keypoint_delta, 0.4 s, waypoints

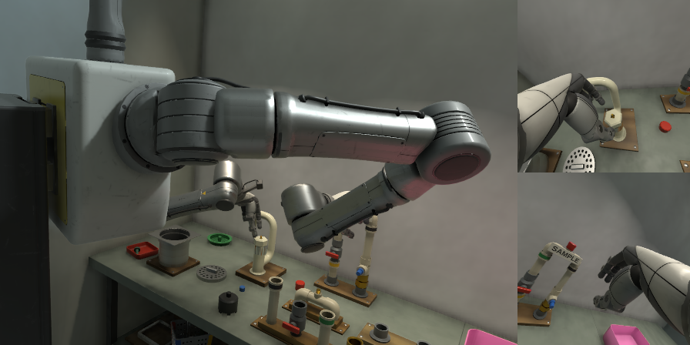R 285 342 952, 53 77 36, 64 -64 43, 37, tips 14 24 134, 26 77 136, 7 77 135, -11 44 71. L 39 464 1182, 34 94 -6, -17 0 -99, 34, tips 13 -16 134, 17 -86 135, 7 -47 79, -11 -44 70. Base. Camera 633, 2 23 97, 100 -9 0

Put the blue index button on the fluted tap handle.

R500500500503497502497503498t500500500i500501500r500500500 L451501439519493504512493505t500500500i500500500m500500501r500500500 B500500500
